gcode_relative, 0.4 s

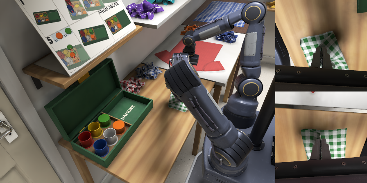R 395 -277 71, 0 0 -100, -99 -12 0, 2. L 365 -50 69, 0 0 -100, 95 -30 0, 3. Base. Camera 93 744 802, 42 -65 -64, -87 -49 -8

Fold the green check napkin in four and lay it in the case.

T1 G91 G1 X-23.2 Y-2.0 Z-15.8 A0.1 B0.0 C0.5 S4.9
T2 G91 G1 X-30.2 Y-1.5 Z-14.8 A0.0 B0.2 C5.2 S5.8
